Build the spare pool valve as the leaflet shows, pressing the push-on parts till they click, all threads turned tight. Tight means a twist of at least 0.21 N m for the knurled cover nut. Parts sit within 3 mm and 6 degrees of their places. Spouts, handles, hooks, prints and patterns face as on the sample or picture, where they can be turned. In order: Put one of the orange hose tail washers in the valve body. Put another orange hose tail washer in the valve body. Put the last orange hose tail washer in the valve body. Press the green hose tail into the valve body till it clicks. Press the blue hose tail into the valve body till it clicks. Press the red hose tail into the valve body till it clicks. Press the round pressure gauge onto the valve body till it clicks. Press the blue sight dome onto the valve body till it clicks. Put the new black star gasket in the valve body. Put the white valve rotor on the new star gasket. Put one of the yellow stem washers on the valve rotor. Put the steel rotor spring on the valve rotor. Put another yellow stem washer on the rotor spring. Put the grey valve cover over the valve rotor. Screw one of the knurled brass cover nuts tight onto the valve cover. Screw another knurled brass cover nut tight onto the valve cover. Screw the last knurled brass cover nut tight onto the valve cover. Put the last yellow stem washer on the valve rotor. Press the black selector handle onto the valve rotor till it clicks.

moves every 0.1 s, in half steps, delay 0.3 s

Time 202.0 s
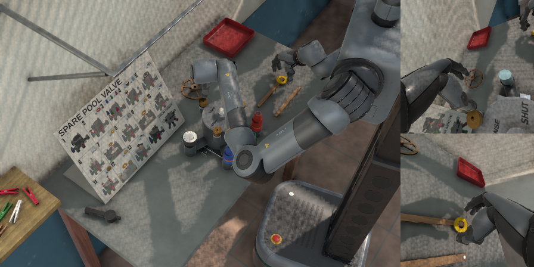C553 R577841576500600500454500589062t517508623i527586625m506586624r487540567e672771582 L503817535500600500513501401068t516491624i528407625m506407625r487460566e535771427

L455502485t496510499
L451500507t493506499
L468498530t492499500
L487498543t494496500
L511498541t497494500
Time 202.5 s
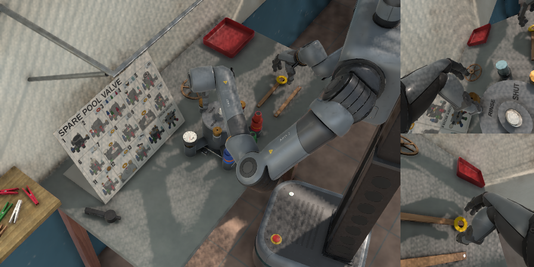C553 R577840575500600500453500588062t517508623i527586625m506586624r487540567e672771582 L496817529500600500515500401083t521507623i528407625m506407625r487460566e534769423

L530498532t501493501
L541498513t504495501
L545498493500500498500t507497501
L532502470t508502501
L513502457t506506500
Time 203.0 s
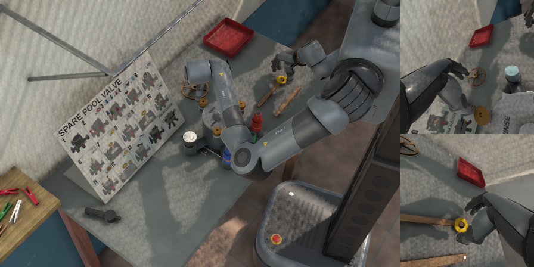C553 R577841576500600500453500588062t517508623i527586625m506586624r487540567e672771582 L499817537500600500513501401073t510496623i528407625m506407625r487460566e533770429

L489502457t503509500
L468502466t499510499
L457502487t496509499
L453500507t493505499
L468498530t493500500
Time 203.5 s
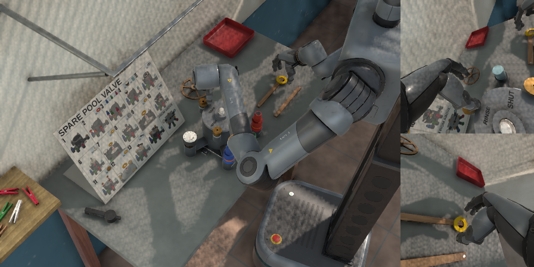C553 R577840575500600500454500589062t517508623i527586625m506586624r487540567e672771582 L502817530501600500514500401073t523496624i528407625m506407625r487460566e535771423

L487498543t494496500
L511498541t497493501
R502500502 L530498534t501492501
L541498515t504493501
L545500493t508495501
